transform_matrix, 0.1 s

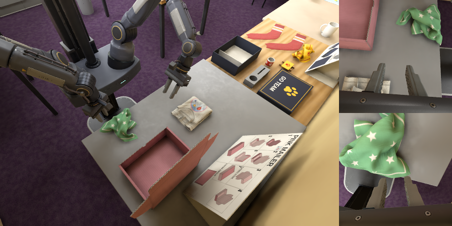R 354 -163 112, 0 0 -100, 35 -94 0, 30. L 501 123 179, 0 -57 -82, -100 0 0, 35. Base. Camera 889 -253 832, -39 39 -83, 69 73 2
right matrix: 0.937 0.348 -0.003 0.354 0.348 -0.937 0.002 -0.163 -0.002 -0.003 -1.000 0.112; gripper: 0.030
left matrix: -0.002 -1.000 -0.003 0.501 -0.820 0.004 -0.572 0.123 0.572 0.001 -0.820 0.179; gripper: 0.035
base: 0.000 0.000 0.000

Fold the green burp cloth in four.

right matrix: 0.921 0.389 -0.004 0.356 0.389 -0.921 0.002 -0.178 -0.003 -0.003 -1.000 0.096
left matrix: -0.002 -1.000 -0.003 0.501 -0.820 0.004 -0.572 0.123 0.572 0.002 -0.820 0.179
